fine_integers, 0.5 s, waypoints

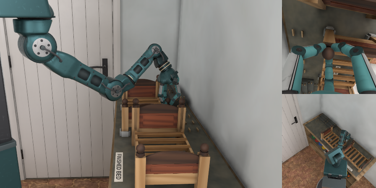R 611 -153 179, -1 -4 -100, -46 89 -3, 16, tips 0 -17 151, 12 7 151, -16 9 151. Base. Camera -311 -871 580, 69 66 -30, 70 -71 2
61126,-15317,17856,7442,-30319,522,1643,0,-1683,15087,1247,720,15083,-1585,915,15074,0,0,0

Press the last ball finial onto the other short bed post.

61103,-15299,17533,7452,-30364,585,2058,0,-1910,15127,1458,884,15124,-1799,1081,15107,0,0,0
